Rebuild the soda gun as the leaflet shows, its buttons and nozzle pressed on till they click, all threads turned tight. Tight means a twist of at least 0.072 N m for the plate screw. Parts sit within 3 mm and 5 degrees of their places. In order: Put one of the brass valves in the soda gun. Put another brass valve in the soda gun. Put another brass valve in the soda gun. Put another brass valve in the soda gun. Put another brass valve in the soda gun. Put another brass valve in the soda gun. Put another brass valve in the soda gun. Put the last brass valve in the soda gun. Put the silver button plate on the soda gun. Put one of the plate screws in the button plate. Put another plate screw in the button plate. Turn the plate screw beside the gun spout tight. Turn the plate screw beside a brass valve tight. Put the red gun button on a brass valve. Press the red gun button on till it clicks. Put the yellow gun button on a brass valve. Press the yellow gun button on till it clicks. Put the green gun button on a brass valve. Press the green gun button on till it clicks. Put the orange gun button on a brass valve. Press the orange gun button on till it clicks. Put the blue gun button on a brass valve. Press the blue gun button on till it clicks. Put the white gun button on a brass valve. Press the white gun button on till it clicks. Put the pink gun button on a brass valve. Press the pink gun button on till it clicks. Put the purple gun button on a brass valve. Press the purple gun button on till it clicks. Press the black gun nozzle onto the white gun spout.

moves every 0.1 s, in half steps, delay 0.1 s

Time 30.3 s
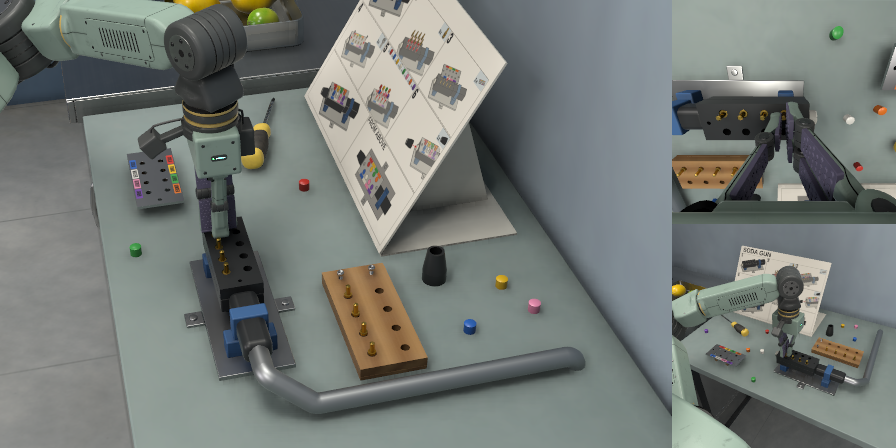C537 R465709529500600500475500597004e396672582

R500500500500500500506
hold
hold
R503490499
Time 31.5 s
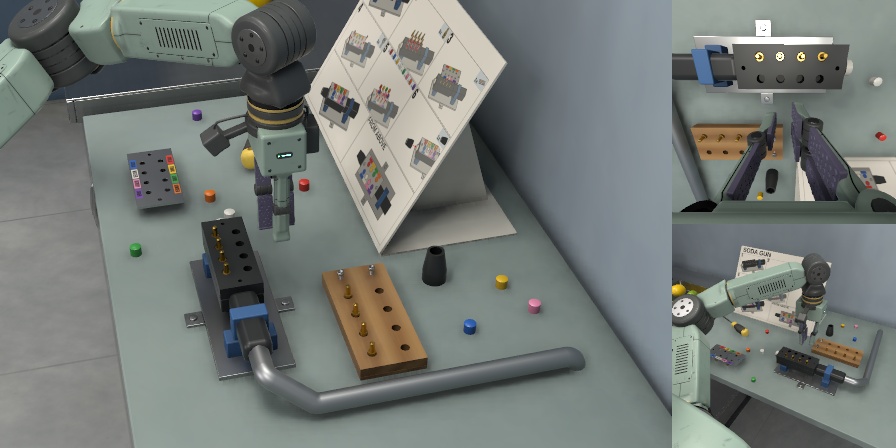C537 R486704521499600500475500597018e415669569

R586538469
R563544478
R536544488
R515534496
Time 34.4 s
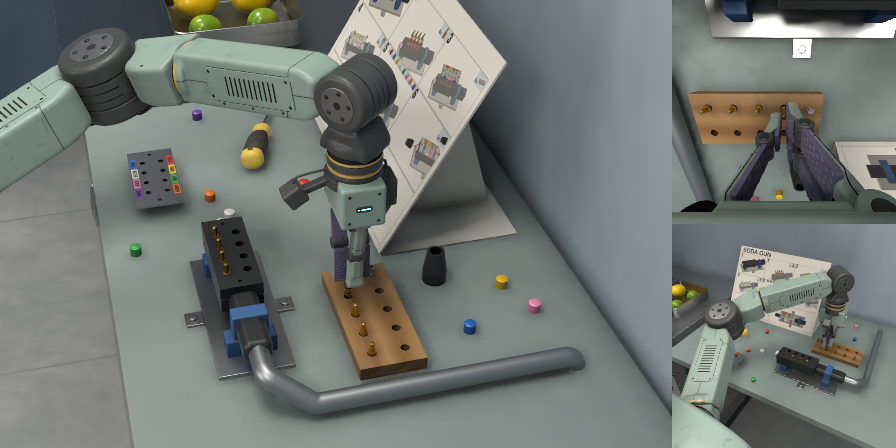C537 R505714513500600500475500597004e429674558

R445454500
R427462498
R412470495
R410478495e445482539
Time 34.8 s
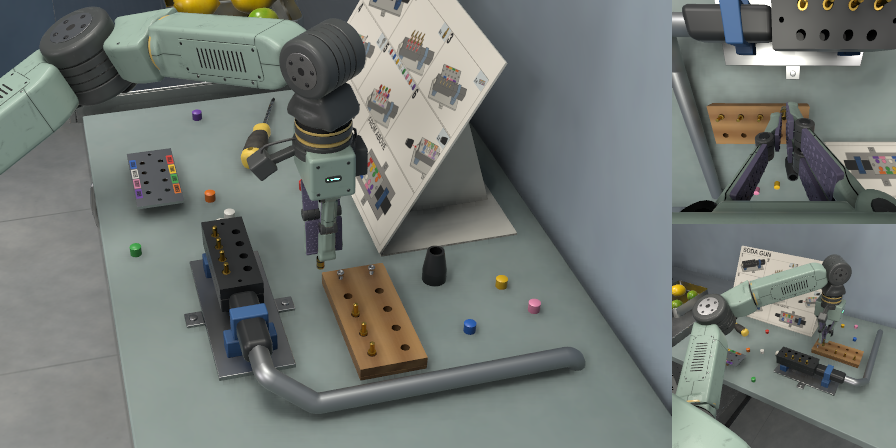C537 R495705513501600500475500597004e423669562

R417486495e449486534
R435498497
R457510498
R477514498
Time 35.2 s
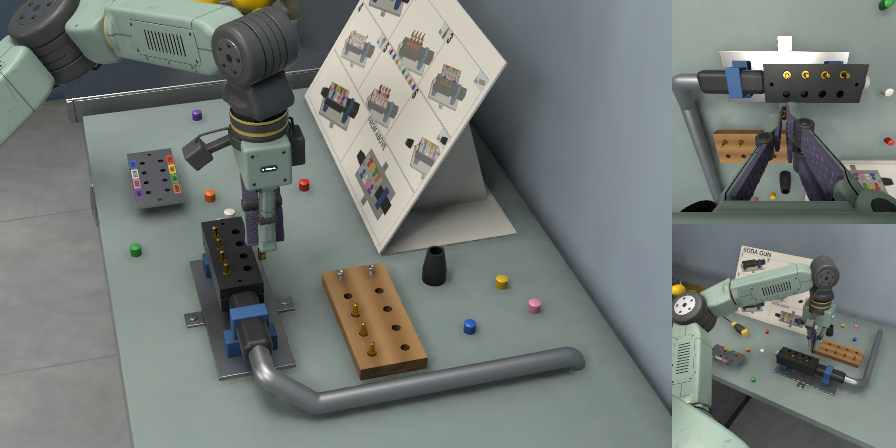C537 R479701512501600500475500597004e413666569

hold
R498502499
hold
hold
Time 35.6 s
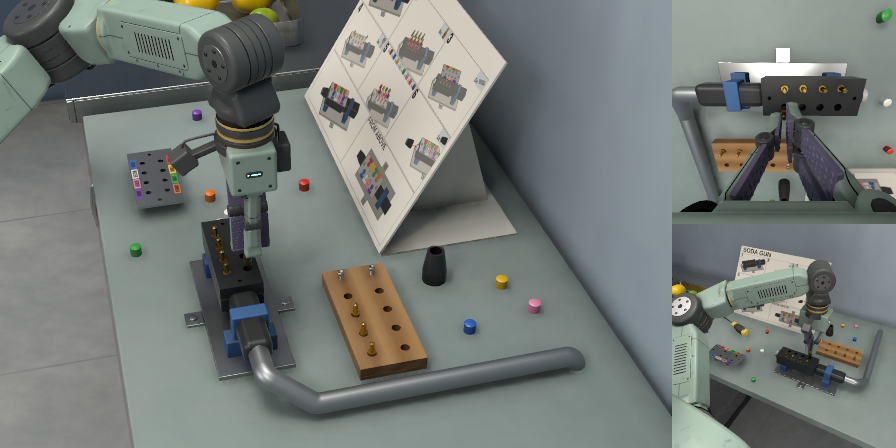C537 R476703512500600500475500597004e412667570

R500502500
R499506502
R499510502
R500512500
R500512500
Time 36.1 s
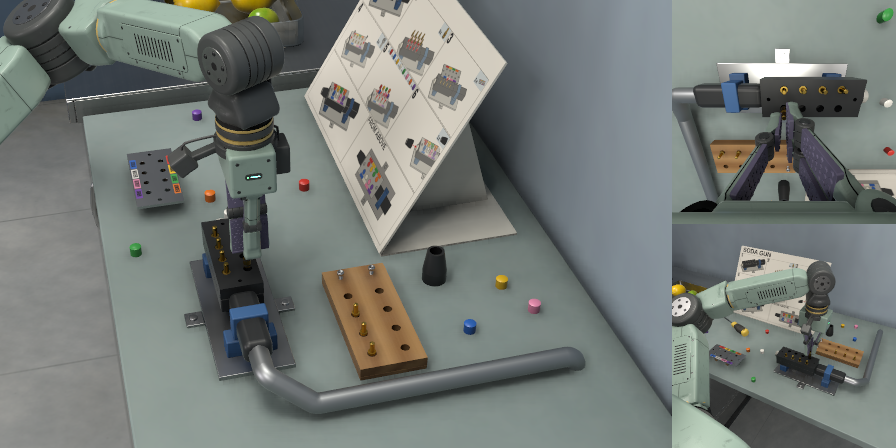C537 R476704512500600500475500597004e411667571

R500512500
R500512500
R500512500
R500510500
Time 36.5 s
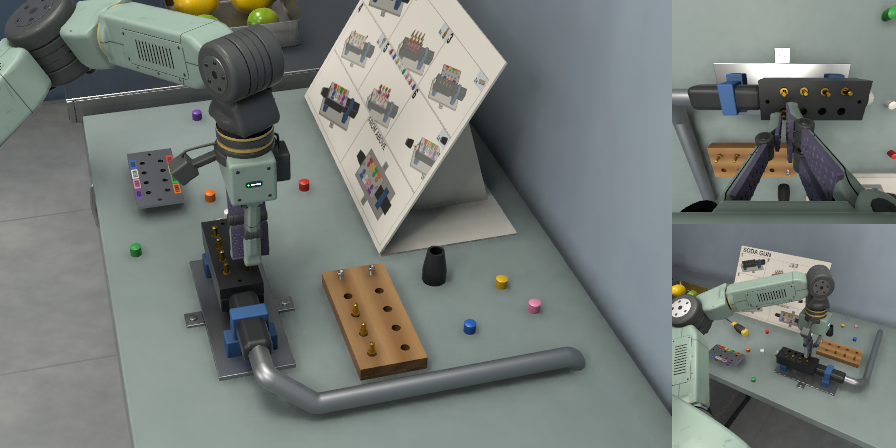C537 R476707512500600500475500597004e411668571

R500508500
R500506500
hold
hold
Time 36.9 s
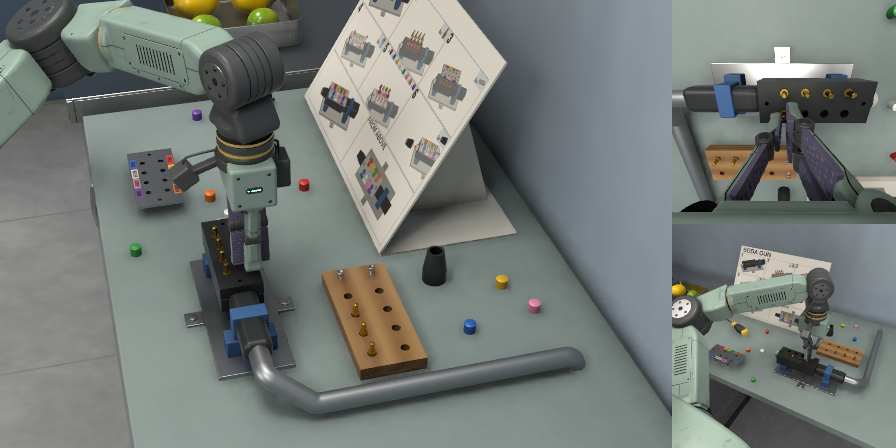C537 R476709512500600500475500597004e411669572

hold
R500500500500500500510
R500500500500500500506
hold
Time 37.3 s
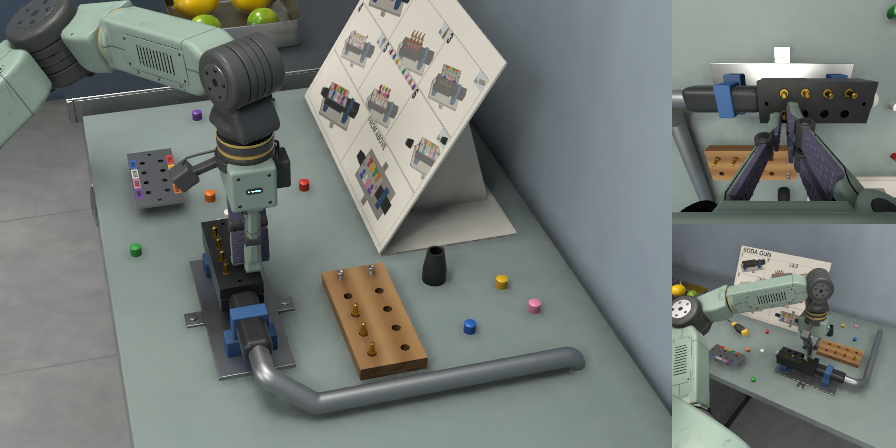C537 R476709512500600500475500597009e411669572

hold
R500492500
R503478499
R517470497
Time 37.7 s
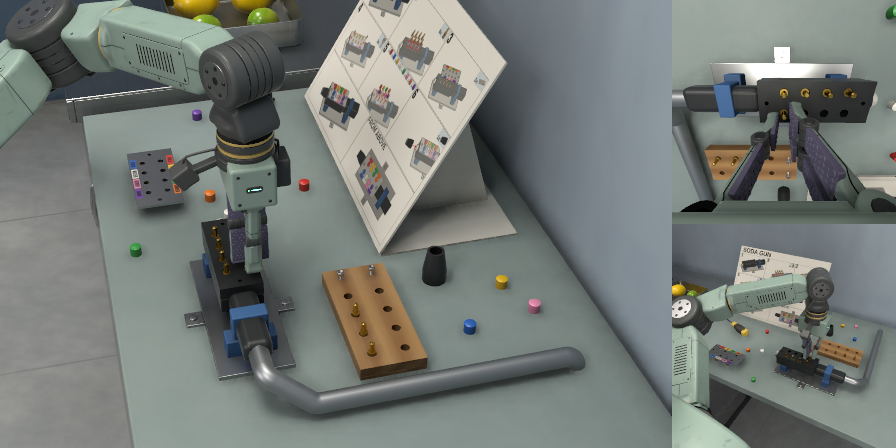C537 R476708512500600500475500597012e411669572

R539476491
R566492486500500500506
R586506480
R595514479
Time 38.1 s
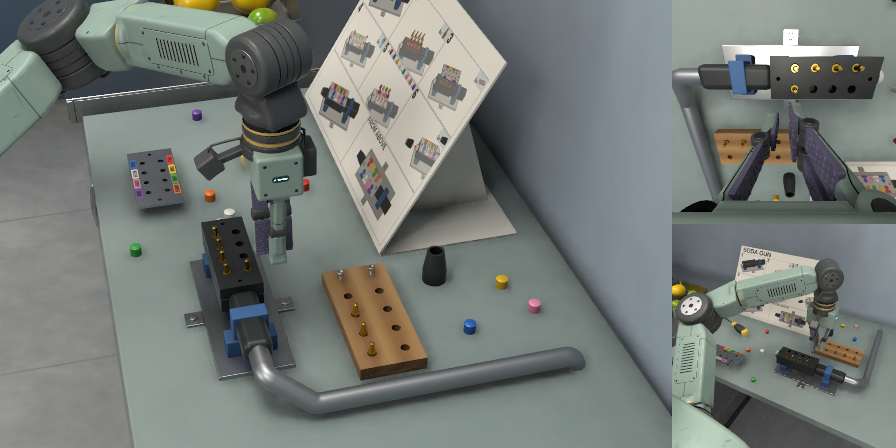C537 R485704510499600500475500597013e417667567

R596520477
R583528482
R568536485
R545540492
